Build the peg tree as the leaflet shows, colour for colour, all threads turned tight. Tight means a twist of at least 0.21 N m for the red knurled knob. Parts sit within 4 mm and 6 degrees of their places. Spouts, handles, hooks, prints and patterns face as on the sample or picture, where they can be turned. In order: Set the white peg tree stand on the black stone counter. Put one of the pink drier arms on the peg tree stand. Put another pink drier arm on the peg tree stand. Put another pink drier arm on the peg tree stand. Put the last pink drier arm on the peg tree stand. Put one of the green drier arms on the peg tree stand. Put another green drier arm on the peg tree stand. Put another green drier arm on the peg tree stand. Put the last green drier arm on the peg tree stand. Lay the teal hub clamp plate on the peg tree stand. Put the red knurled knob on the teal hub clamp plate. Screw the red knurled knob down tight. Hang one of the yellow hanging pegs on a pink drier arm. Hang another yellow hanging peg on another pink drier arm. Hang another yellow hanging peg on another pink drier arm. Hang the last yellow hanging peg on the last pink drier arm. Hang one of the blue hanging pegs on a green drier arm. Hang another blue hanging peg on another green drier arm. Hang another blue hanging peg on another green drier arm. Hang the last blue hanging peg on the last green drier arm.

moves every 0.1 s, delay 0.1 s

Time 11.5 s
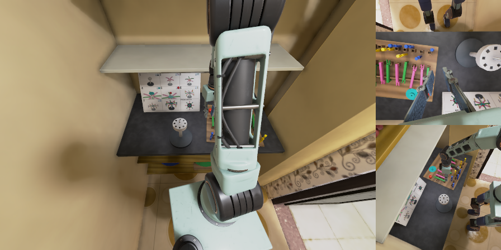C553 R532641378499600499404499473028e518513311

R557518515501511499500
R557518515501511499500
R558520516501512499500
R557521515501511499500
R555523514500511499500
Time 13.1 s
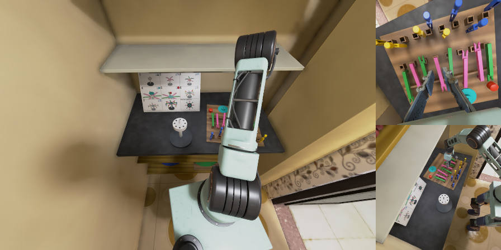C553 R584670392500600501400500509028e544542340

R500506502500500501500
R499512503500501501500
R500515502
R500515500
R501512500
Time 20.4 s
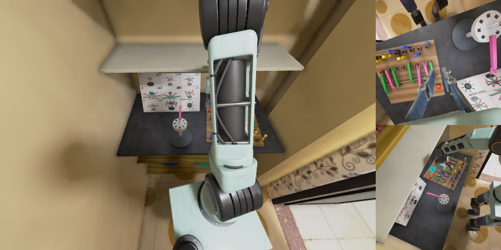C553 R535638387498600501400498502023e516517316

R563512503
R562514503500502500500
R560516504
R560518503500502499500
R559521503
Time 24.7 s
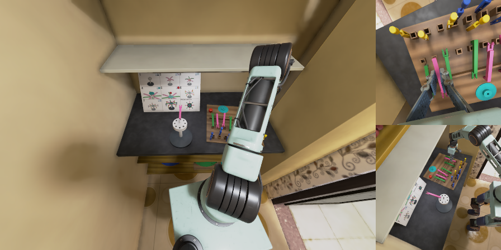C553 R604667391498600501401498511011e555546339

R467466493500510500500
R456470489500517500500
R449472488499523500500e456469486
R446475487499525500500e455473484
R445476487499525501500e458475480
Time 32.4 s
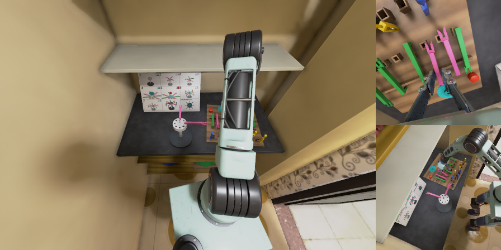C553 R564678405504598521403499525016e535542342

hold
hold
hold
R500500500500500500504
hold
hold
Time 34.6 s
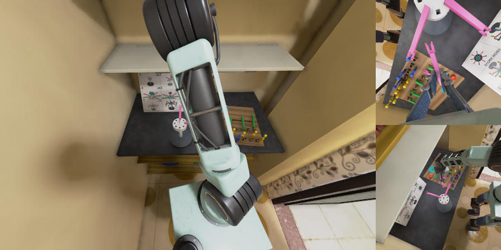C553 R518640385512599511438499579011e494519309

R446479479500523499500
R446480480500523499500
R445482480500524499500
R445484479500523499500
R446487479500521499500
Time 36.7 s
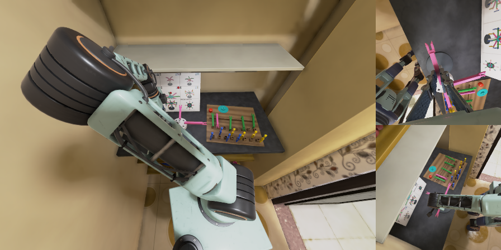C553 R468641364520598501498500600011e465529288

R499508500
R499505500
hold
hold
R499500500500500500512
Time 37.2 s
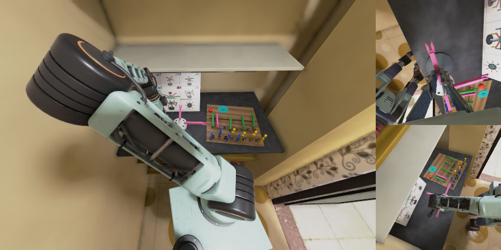C553 R468645364520598501498500600011e464530289

hold
hold
hold
hold
hold
R501490500
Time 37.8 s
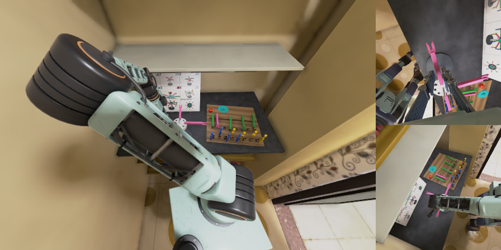C553 R468645364521598501498500600023e464531289

R502481500500499500493
R510478505500497501500
R521482510499493501500
R536487517498484501500
R545492521498476502500
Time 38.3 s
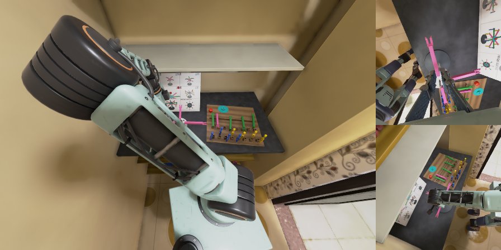C553 R473636366520598502493500600016e469525289

R550495524499470503500
R550499524499469503500
R549504523499469501500
R548508523500469501500
R548512523501468501500e530497524
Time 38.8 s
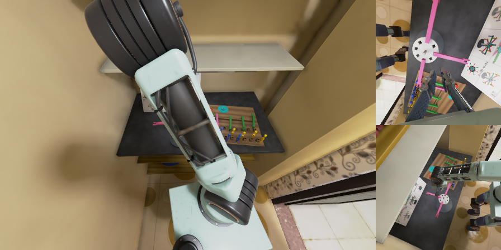C553 R498635379512599508443500582016e487517300

R548515523502468500500
R546519522502468499500
R545521522502468499500
R546525522503470499500
R547529522503473499500
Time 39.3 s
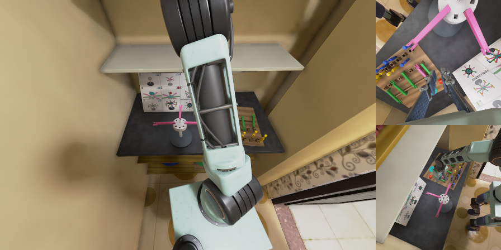C553 R523643392504599516407498536016e505518315

R546531522502483499500
R545532522501492499500
R538532519
R529531514
R516527508
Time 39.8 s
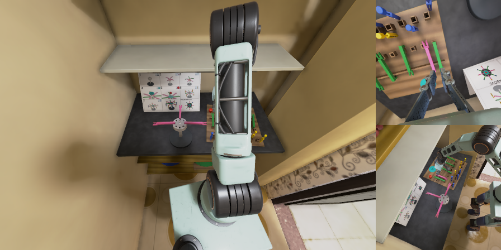C553 R547660404500598520400499509016e524530332

R505522503
R500512500
hold
hold
hold
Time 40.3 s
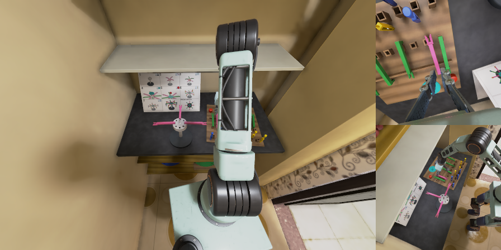C553 R551669407501598521400499509016e529536338

R500507498
R500512497
R500513497
R500510499
R501508500
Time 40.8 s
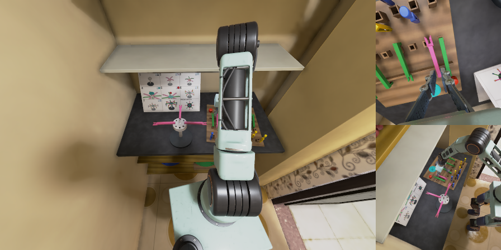C553 R551674406501598521400499509016e530538339

R500507500
R500507500
R500507500
R500506500
R500503500
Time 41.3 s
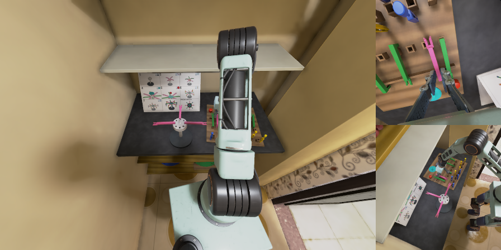C553 R552677406501598521400499509016e531540341

R500501500
hold
R500500500500499500491
hold
R500500500500500500500
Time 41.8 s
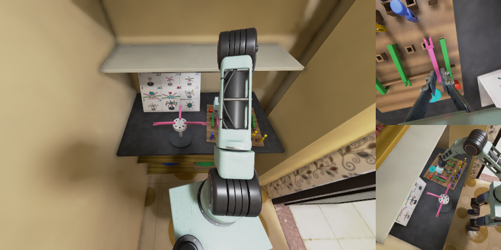C553 R551678406501598521400499509011e531541341

hold
hold
hold
R500500500500500500504
hold
hold
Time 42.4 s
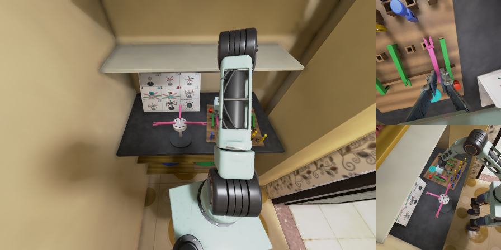C553 R551678406501598521400499509011e531541341

hold
hold
R500490500e496494496
R500479500500500501500e495488492
R500468499500500503500
R499462497499500505500
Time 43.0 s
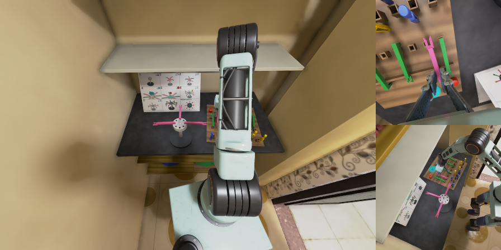C553 R551672406500598521400498509011e530538339

R492456491499498509500
R482456484499497512500
R473460477499497514500
R467463472499496514500
R463468469500496513500
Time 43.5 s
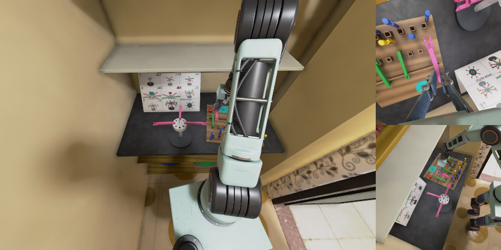C553 R543650397480596520402479505011e535524326

R460471468500497510500
R458475466500497506500
R456477465500497501500
R456481465500498496500
R454484463500498491500
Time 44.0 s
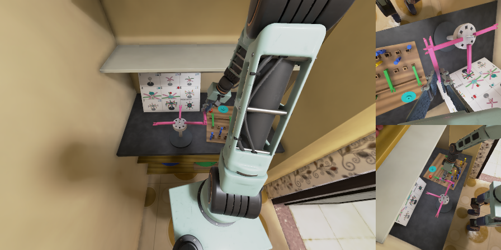C553 R521635379470593520405470499011e532510305

R454489462500498488500
R454492462500499487500
R454497462500500487500
R456500463501501489500
R465504470501501492500
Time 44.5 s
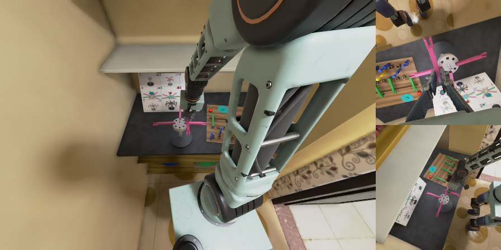C553 R496631358492598521400493497011e521503284

R474508477500501495500
R485513487
R494515496
R499510499
R500504500
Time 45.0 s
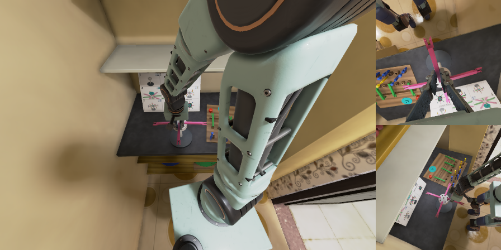C553 R486636349498598521400499498011e517503282

hold
hold
R500504502
R501509503500501499500
R501510503
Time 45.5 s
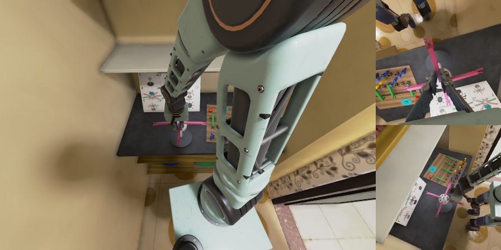C553 R486638349498598521400499498011e516503284

R500509501
R500507500
R500507500
R500508500
R500508500
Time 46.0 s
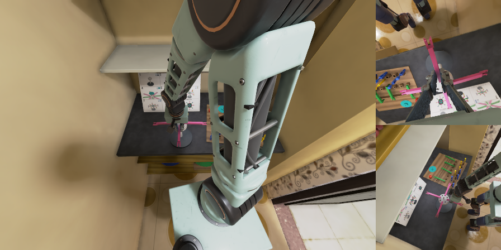C553 R486643350499598521400499499011e513505288

hold
hold
hold
R500500499500500500512
hold
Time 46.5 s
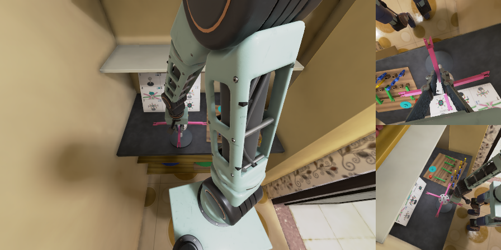C553 R486644350499598521400499499011e512505290

R500500500
hold
hold
hold
R500491500
R502482501
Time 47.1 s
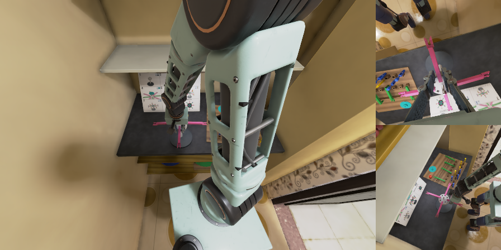C553 R487644350499598521400500499023e512505289

R509481503498502501500
R518486508496504501505
R532492516493508501500
R545497520490512501500
R552501523489513502500
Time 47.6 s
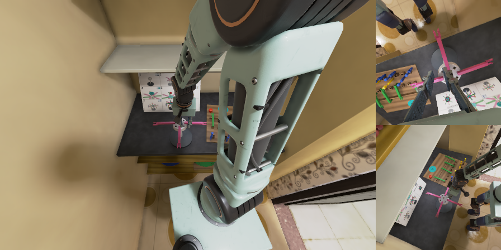C553 R497636355499599513400498508028e518504287

R554504524490512501500
R555506524494508500500
R554508523
R554510522500501499500
R553513522
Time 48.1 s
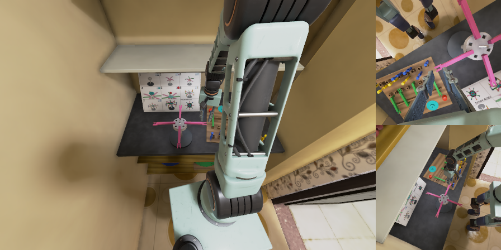C553 R526639368498600501403498522028e523508302

R552516523
R551519522
R549523521
R549527521
R546530520500500499500
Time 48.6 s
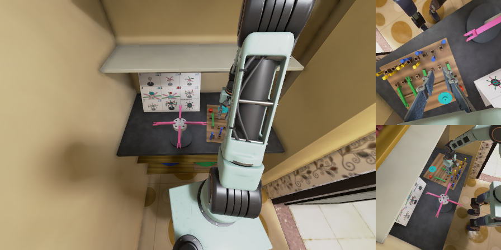C553 R554649380498600501403498523028e533518318

R543532518
R534532515
R524529511
R512525506
R503521502
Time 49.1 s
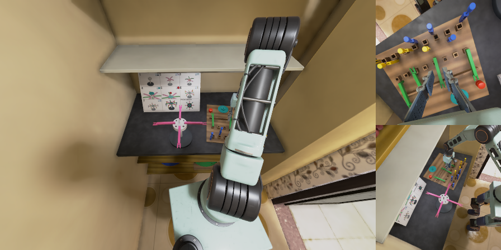C553 R573666389499600500403498523028e545533333

R499512501
R499504500
hold
hold
R501505500
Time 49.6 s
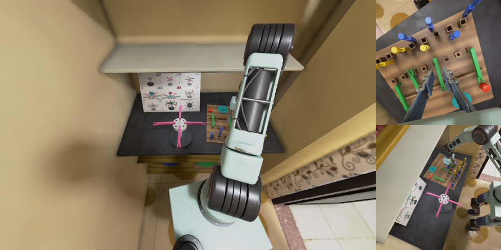C553 R573670389499600501403499523028e547536335

R501511500
R500514500
R500514500
R500511500
R500509500
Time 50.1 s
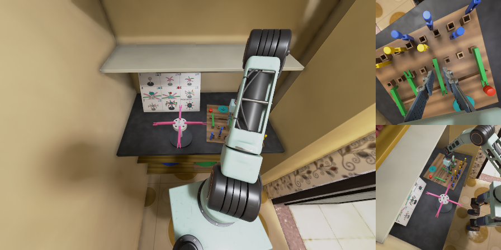C553 R573676389499600501403499523028e548539337

R500505500
R500503500
hold
R500501500
R500500500500500500479
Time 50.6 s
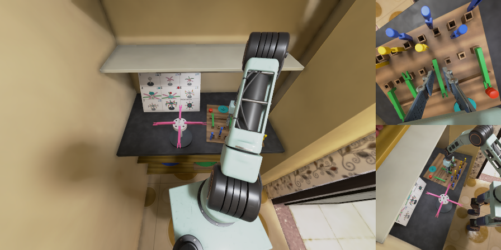C553 R573679389499600501403499523028e548541338

hold
hold
hold
hold
hold
